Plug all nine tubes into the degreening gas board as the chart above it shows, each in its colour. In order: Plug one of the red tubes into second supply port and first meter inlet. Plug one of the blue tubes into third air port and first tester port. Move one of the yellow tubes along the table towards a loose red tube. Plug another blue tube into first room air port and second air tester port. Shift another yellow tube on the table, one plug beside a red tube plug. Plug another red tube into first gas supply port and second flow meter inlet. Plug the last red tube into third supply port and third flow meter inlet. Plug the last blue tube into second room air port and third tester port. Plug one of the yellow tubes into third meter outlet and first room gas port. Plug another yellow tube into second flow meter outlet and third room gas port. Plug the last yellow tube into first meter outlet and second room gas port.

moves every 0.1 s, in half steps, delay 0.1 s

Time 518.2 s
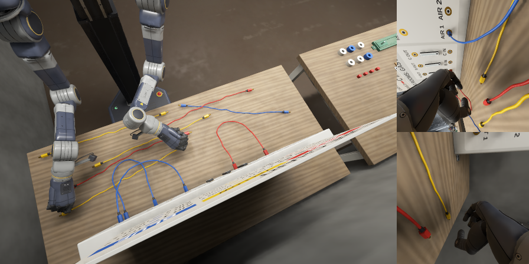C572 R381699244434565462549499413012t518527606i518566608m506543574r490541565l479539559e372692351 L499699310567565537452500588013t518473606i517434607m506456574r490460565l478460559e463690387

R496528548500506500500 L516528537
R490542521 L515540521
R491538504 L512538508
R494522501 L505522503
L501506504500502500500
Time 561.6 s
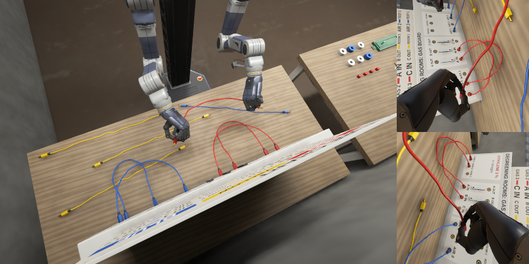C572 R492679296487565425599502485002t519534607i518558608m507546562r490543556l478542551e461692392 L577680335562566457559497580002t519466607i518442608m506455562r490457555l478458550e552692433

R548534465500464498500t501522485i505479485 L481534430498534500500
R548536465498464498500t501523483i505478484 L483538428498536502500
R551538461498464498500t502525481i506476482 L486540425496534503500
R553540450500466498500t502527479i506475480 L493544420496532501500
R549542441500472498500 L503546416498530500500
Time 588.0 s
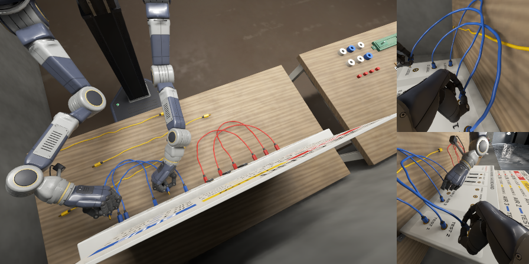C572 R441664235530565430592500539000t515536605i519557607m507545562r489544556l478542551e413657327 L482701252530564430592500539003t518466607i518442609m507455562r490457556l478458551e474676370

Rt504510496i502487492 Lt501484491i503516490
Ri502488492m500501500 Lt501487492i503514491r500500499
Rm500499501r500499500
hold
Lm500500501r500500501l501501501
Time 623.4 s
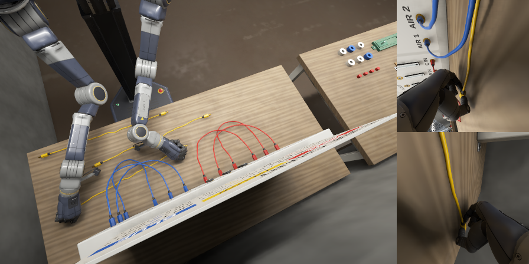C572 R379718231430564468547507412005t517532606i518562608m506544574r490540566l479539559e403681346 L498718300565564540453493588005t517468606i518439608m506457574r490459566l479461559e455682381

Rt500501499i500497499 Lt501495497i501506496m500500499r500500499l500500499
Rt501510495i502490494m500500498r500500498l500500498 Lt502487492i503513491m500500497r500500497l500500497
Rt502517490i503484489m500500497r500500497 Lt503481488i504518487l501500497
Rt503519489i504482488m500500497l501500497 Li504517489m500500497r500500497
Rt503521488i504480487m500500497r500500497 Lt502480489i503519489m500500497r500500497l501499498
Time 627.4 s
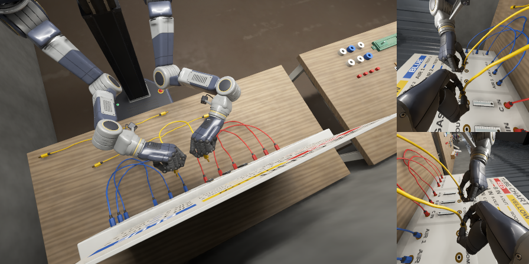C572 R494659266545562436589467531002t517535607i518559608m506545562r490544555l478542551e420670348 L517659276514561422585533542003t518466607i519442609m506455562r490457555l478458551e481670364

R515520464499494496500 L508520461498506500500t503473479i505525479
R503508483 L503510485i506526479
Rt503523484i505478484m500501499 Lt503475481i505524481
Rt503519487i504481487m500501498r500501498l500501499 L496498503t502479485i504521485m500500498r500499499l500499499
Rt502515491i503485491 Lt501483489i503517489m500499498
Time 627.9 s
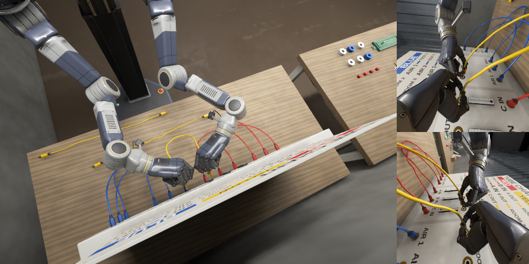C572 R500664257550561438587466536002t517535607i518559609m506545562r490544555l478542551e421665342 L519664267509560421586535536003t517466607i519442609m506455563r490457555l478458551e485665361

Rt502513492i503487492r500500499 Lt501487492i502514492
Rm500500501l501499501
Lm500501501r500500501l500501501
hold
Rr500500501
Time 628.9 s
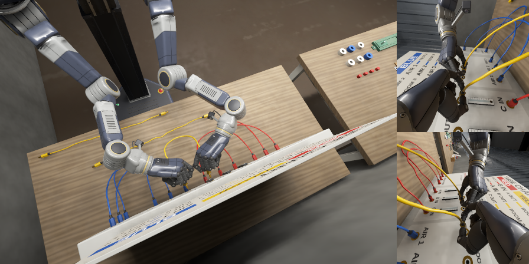C572 R499664257550561438587466536002t516535606i523558608m506546562r490544556l478542551e421665342 L519664266509560421586535536002t516466606i522443609m506455562r490456556l477458551e485665361

Rt505518490i500483488 Lt505482489i500518487
Rt503514493i501486492 Lt504486492i502514491
Rt502514492i502488492 Li503513492
hold
Ri503488493
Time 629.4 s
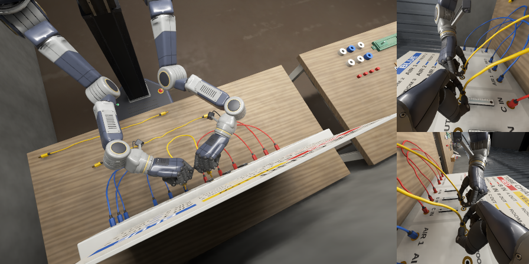C572 R500664257550561438587466536003t519534607i518558608m506545563r490544556l478542551e421666342 L519664266510560421586534537003t519467607i518443608m506455563r490456556l478458550e485665361

hold
hold
hold
Ri495488492
Rt504512494i495487492
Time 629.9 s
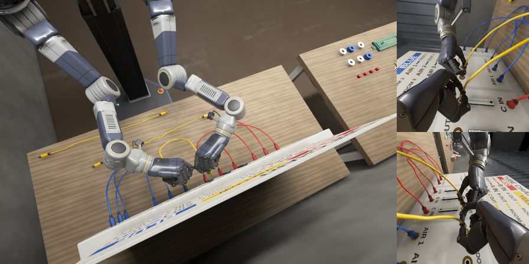C572 R500664257550561438587466536001t517535605i526557608m506545563r490544556l478542551e421666342 L519664266510560421586534537003t519467607i518443608m506455563r490456556l478458550e485665361

hold
hold
hold
hold
Rt504513493i500487492
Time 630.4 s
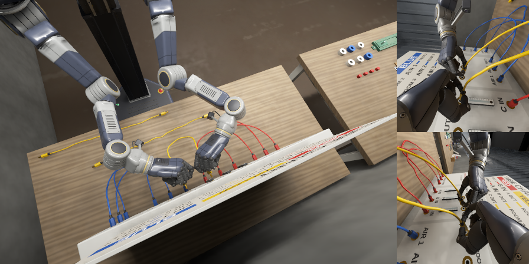C572 R500664257550561438587466536002t518535606i522558609m506545563r490544556l478542551e421666342 L519664266510560421586534537003t520467607i518443608m506455563r490456556l478458550e485665361

Lt500486492
hold
Ri502489494
hold
hold
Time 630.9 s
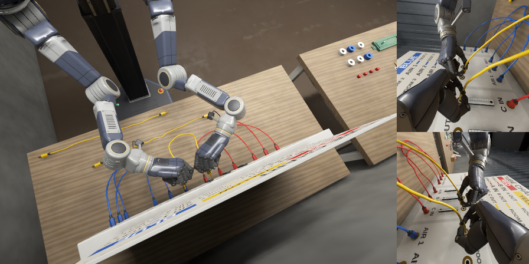C572 R500664257550561438587466536003t521534607i518558608m506545563r490544556l478542551e421666342 L519664266510560421586534537003t519467607i518443608m506455563r490456556l478458550e485665361

hold
hold
hold
hold
hold
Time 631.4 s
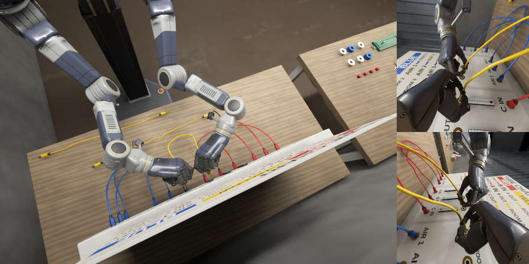C572 R500664257550561438587466536003t521534607i518558608m506545563r490544556l478542551e421666342 L519664266510560421586534537003t519467607i518443608m506455563r490456556l478458550e485665361

R502496498500486500500 L497496496
R503494495500476500500t500514491 L496494493
R501494496500482500500t500515490i503487492 L498496492
Rt499514492i502488493
R498498502
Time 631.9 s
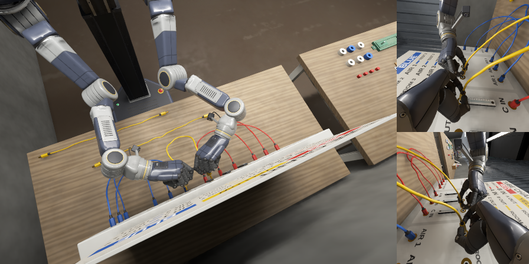C572 R501663256557561445582466546003t521534607i518558608m506545563r490544556l478542551e420661337 L519664265510560421586534537003t519467607i518443608m506455563r490456556l478458550e486664361

hold
hold
hold
hold
L498498500
R496498503
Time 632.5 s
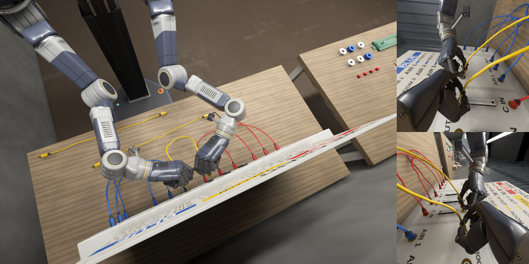C572 R501663256557561445582466546003t520534607i518558608m506545563r490544556l478542551e420661336 L519664265510560421586534537003t519467607i518443608m506455563r490456556l478458550e486664361

hold
R496498501 Lt499486492i503513491
hold
hold
hold
hold
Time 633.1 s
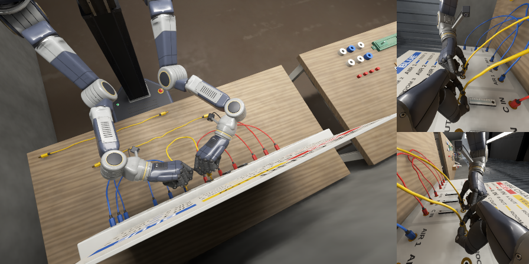C572 R500663256557561445582466546003t520534607i518558608m506545563r490544556l478542551e420661336 L519663265510560421586534537003t518467607i518442609m506455563r490456556l478458550e486664361

hold
hold
hold
R502500498 L500500498
R505500495 L503502493
R503500495 L503500493
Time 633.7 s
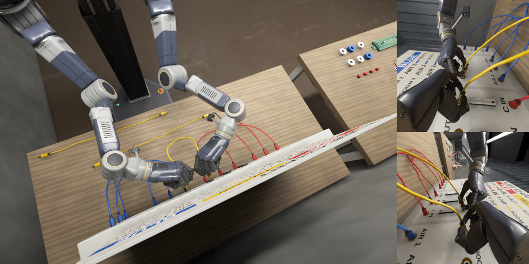C572 R501663256557561445582466546003t520534607i518558608m506545563r490544556l478542551e420660336 L519664264510560421586534537003t517467607i518442609m506455563r490456556l478458550e486664361

R501500496t499514492 L501498496
R500496498498500498500 L500496498
R498492498493500497500 L500494500
R498490498493500495500t499517490i503485491 L502494498
R499492496493500495500t499520487i503483489 Lt502483490i504516489
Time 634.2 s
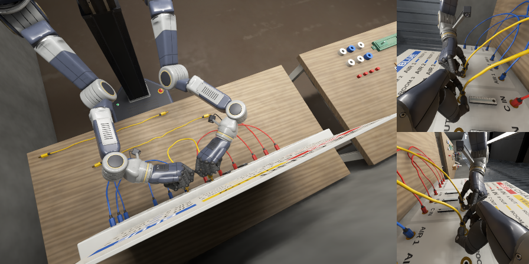C572 R501663254557559443581466547003t520534607i518558608m506545563r490544556l478542551e420660335 L520663263510560421586534537003t517467607i518442608m506455563r490456556l478458550e487663360

R501494496t500522485i504481487 L504496497t502481488i504518487
R501496494t500524483i504479484 L503498495t503478486i505521485
R503498493t501526481i504477482 L505498493t502476484i505522483
R502498491t502527480i505476481 L507500492t503473482i506524481
R504498489 L506500491t502472480i506525479
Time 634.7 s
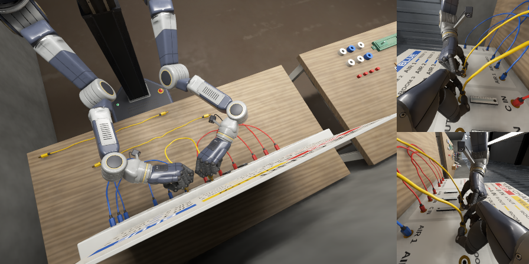C572 R501663254558557442581466548002t519534607i519558608m506545563r490544556l478542551e420660335 L520663262509560421587534536003t519467607i519442608m506455563r490456556l478458550e488662359

R503498487t501527479 L506500491500498500500
R502498489 L507502492
R502496489 L507500492
hold
R502498489
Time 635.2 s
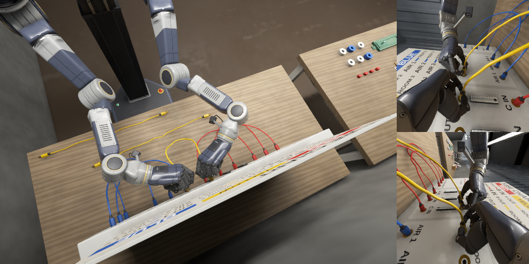C572 R501663253558557442581466549002t520534607i519558608m506545563r490544556l478542551e420658334 L520663262509560421586534537003t519466607i519442608m506455563r490456556l478458550e488661359

hold
hold
R501498494t501524483i505478484 L503500495t502476484i505523484
R499498496t500511494i502490495 L502500498t500489494i502511494
R498498498t500499500i500500501 L500500500t500501500i500499500
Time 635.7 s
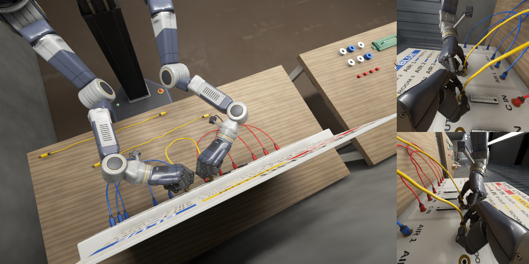C572 R501663253558557442581466548002t520534607i519558608m506545563r490544556l478542551e420658334 L520663262510560421586534537003t519466607i519442608m506455563r490456556l478458550e488661359

R498498500t500498500i500502500 L498498502t500502500i500498500
R496498503t500496500i499503500 L496498503t500504500i499497500
R495498507t498503499i500498499m500499512r500497510l501497509 L495500507t499497499i500501500m500502511r500503510l501503509
R490502522t498506498i500494498m500499510r500497509l501497508 L490502521t499494498i500505498m500502510r500503509l501503508
R489504533t499509497i501492497m500500505r500498504l501499504 L486502530t499491497i501507497m500501505r500502504l501501504
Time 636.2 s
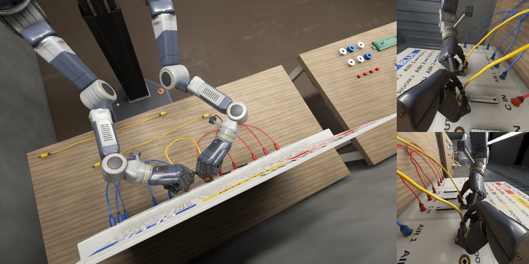C572 R501663253558557442581466548004t519533607i519560608m507543568r490541560l479540555e420660335 L520663262510560421586534537004t518468607i518441608m506457568r490459560l479460554e487662359

R491504526t500505498i501494498m500500497r500500497l501501498 L490500521t500495498i501505498m500500497r500500497l501499498
R496500509i501496498m500500497r500500497 Li500504498m500500497r500500497
R500498500t500502499m500500497r500500497l500500498 L500498498i500501500m500500497r500500497l500500498
R500498498m500500497r500501498l500500498 Lm500499498r500499498l500499498
R501496494i500498499 L503496495
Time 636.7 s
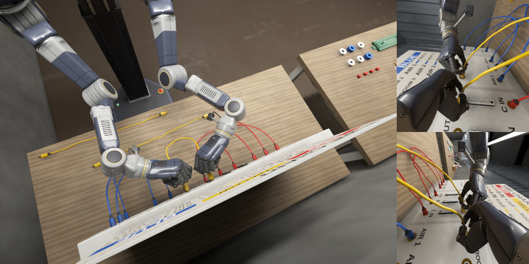C572 R500664257558557442581466548000t518537605i519555607m507544568r490541560l479540555e420664338 L519664265510560421586535537000t518463605i519444607m506457568r490459560l479460555e486665361

R500494490m500501498l500501499 L505496493t500497499i500502499m500499498r500499498
R501496484t499503499i500497499r500501499l500501499 L508498488t500496499i501504499m500499498l500499498
R501498475t499504499m500501498r500501498l500501499 L508500482i501505498m500500497r499499498
R502500469t499504499i501496498l500501498 L512500479t500495499m500499498
R504500462t499505499i501495498m500500498r499501498 L517504472t500494498i501506497r499499498
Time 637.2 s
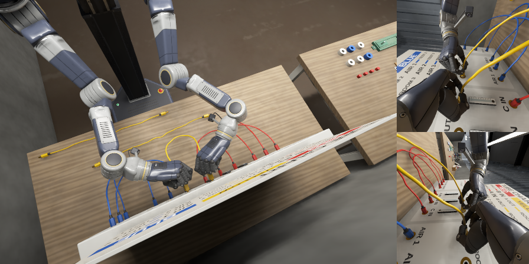C572 R500663256559557443580466549000t520538604i519556607m507545565r490542558l478541553e420661336 L520663264509560421587535536000t519463604i519444606m506456564r490458557l478458552e487663360

R505502456i501494498 L520504467m500499499r500499499l500500499
R504502452t498505499i501493498 L524504466
L524504466i500506499
L519502474
hold
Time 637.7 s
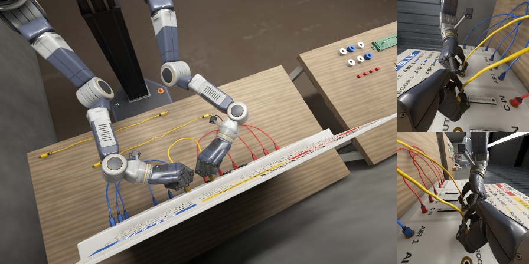C572 R501664254559557443580467550000t521539603i520557605m507545563r489543556l478542551e419658333 L520664262508561421587534536000t520462603i520444605m506455563r490457556l478458551e490660359

hold
hold
hold
R498500482 L508500488
R498500500t497504500i500493499e507520525 L498500502i500505500
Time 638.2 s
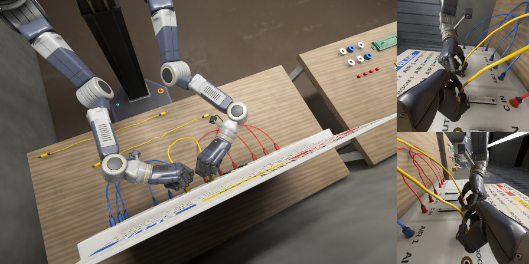C572 R501664254559557443580467550000t521539603i520557606m507545563r489543556l478542551e419657333 L520664262509560421587534536000t520462603i519445605m506455563r490457556l478458551e490660359

R497502507t497500501i500497500m500500502r500499502l501499501 L495500505t499498500i500501500m500501502r500501502l500501501
R496496509500504502500t498494503i499505501m500499507r501497504l500500503 L493496508t499505503i499494501m500503505r500501503l501502506
R487474525501510504500t498489504i499510501m500500508r501498508l501498504 L485474526504492499500t499509503i499489502m500501507r500502508l501502505e474510503
R473450547501518504500t498489504i498510501l501498507 L475452548506482499500t499510504i499489502r500502507
R455446559503526505500t499492502i499508501m500500505r500500505 L473446567505474497500t499508501i499492501m500500503l500500502
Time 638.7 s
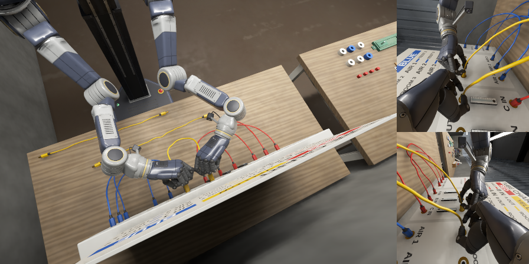C572 R499661257554558439584467544005t518532607i518561607m507544570r490540562l478540555e421663339 L519661266514561422585534541005t518468607i518439607m506457568r490459561l479461556e485665360

R442456555504532507500t500497499i499506500 L477456574507468496500t499503499i499495501m500500505r500501503l500500502
R430474537504536507500t500500498i499504500r500500502 L488474570509464496500i499497500r500500502
R425492520504536507500i500501500 L499492562510464498500t500499499i499500500l500500502
R423502512504536509500i500499500e491526535 L504504556508464498500i500501500
R421506513504536509500i500498500e491522535 L506510556507464496500i500502500
